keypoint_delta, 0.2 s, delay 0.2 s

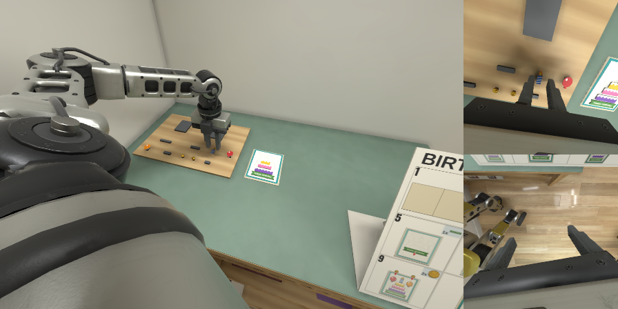R 388 287 -104, 0 100 0, 100 0 -7, 100. L -62 428 495, 1 100 0, 95 -1 -31, 24. Base. Head 49 44. Camera 1324, 0 69 72, 100 0 0

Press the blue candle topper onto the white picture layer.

R500500500 L499506501498501499498500499 B500500500 E500500
